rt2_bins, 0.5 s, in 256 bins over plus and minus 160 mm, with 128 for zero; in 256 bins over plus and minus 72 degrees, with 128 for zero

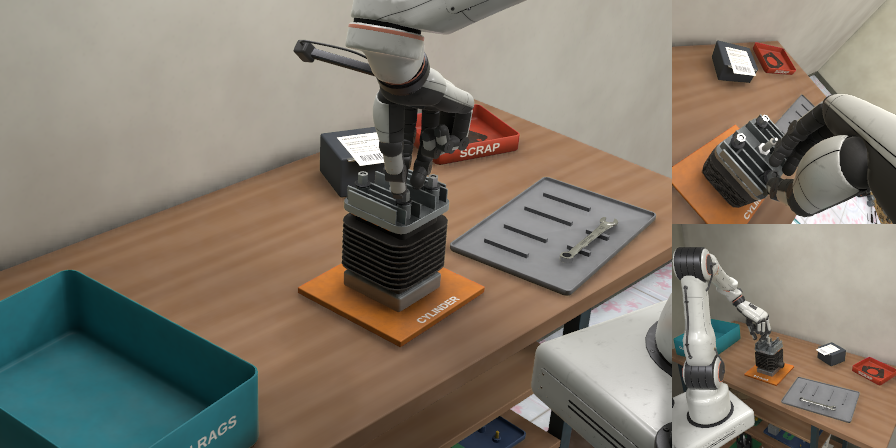R 455 204 219, -1 0 -100, 56 -83 0, 13, tips 22 50 177, 34 83 178, 9 84 178, -14 57 94, -31 56 84. Base. Camera -661 964 904, 75 -44 -49, -49 -87 2

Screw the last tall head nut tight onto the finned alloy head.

0 127 127 129 127 128 215 232 128 128 128 128 128 128 128 128 128 128 128 128 128 128 128 128 128 128
